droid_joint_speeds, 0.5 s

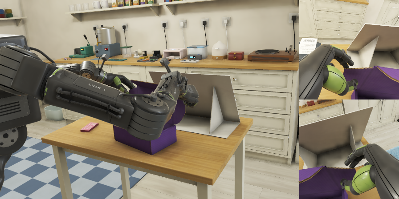R joints 57 42 -62 88 51 -38 77, 636 -136 987, 20 69 -70, 96 -27 1, 31, tips 15 24 124, 23 70 125, 6 70 125, -10 40 66, -21 39 59. L joints 52 49 -60 102 31 -47 102, 603 164 984, 33 -63 -70, -89 -46 0, 31, tips 15 -24 124, 23 -71 125, 6 -70 125, -10 -40 66, -21 -39 59. Torso joints 473. Base. Camera -116 -925 1335, 58 76 -29, 78 -62 -8

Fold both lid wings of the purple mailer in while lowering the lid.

[-0.01, -0.02, 0.00, -0.01, -0.02, 0.01, 0.01, 0.75, -0.001, 0.010, 0.001, 0.000, -0.006, 0.000, 0.000, -0.008, 0.000, 0.000, 0.000, 0.000, 0.000, 0.000, 0.000, -0.01, -0.02, 0.00, -0.02, -0.02, 0.00, 0.00, 0.75, 0.000, -0.006, 0.000, 0.000, 0.007, -0.001, 0.001, 0.010, 0.000, 0.000, 0.000, 0.000, 0.000, 0.000, 0.000, 0.000, 0.000, 0.000, 0.000]
